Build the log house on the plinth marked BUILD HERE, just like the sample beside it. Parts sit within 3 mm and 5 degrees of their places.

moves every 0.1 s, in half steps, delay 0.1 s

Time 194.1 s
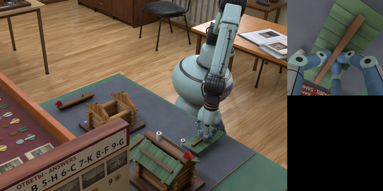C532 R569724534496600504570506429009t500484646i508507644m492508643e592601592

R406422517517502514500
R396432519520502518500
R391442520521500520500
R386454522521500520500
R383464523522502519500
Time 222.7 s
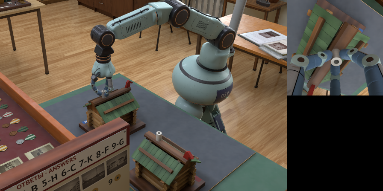C532 R465693558498600503433496574018t500484646i516509647m485509646e537622606

Rt500482500i515509500m485509500
Ri512507500m487507500
Ri507504500
hold
hold
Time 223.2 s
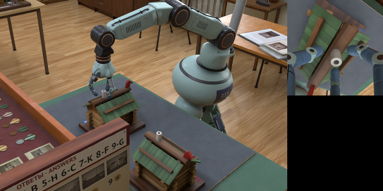C532 R465693558498600503433496574050t500467646i529516647m471516646e537622606

R500488500
R500466500
R505448498
R517442493
R541444479
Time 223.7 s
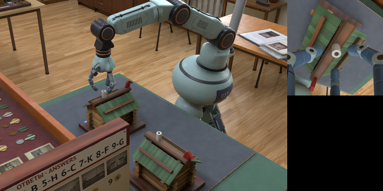C532 R467683558498600503433496574051t500467646i529516647m471517646e539619606

R576454464
R600466454
R608478452
R595488459
R569498469
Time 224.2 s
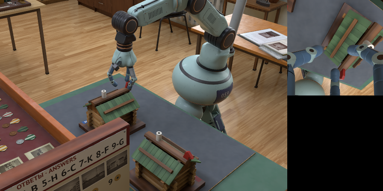C532 R492675547498600503433496574051t500467646i529516647m471517646e556605604

R543502480
hold
hold
hold
R500500500
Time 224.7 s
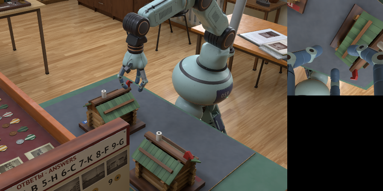C532 R497675544498600503433496574051t500467646i529516647m471517646e559603603

hold
hold
hold
hold
hold
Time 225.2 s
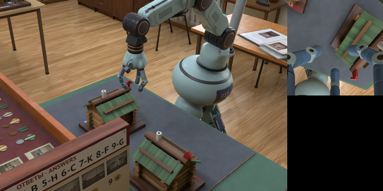C532 R497675544498600503433496574051t500467646i529516647m471517646e559603603

hold
hold
hold
hold
hold
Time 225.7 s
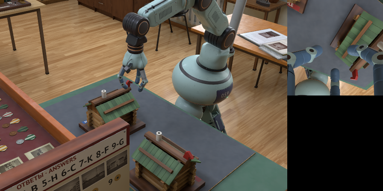C532 R497675544498600503433496574051t500467646i529516647m471517646e559603603

done
